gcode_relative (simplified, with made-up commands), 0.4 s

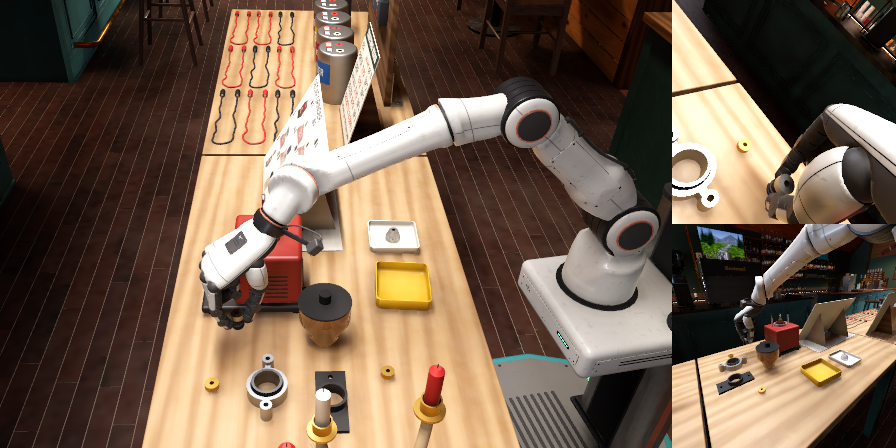R 836 2 876, 0 -1 -100, 97 22 -1, 7, tips 21 46 176, 23 84 178, 9 64 89, -15 60 80, -31 59 72. Base. Camera 884 919 1780, -20 -78 -60, -97 22 4

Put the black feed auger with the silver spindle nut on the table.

G91 G1 X2.0 Y3.7 Z-60.1 A0.0 B0.0 C0.0 S0.0
